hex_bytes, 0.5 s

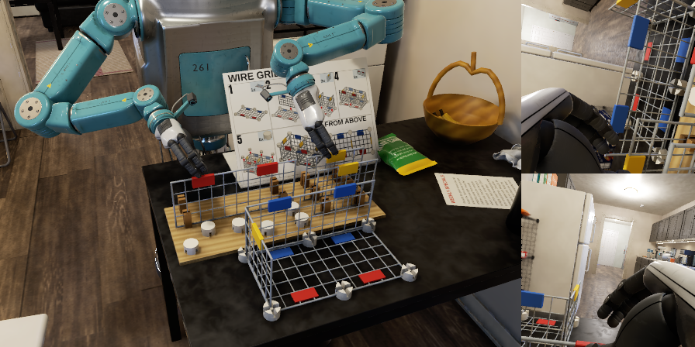R -126 522 829, 62 69 -37, -1 -46 -89, 30, tips 15 24 124, 21 69 125, 4 70 125. L 154 503 890, 52 85 -3, -5 6 100, 30, tips 15 -24 124, 22 -69 125, 4 -69 126. Camera 681, 0 54 84, 100 0 0

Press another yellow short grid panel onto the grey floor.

800800800800800800B158008008008008008008008008007299E095B6C18235BAB00800800800800800800800800800
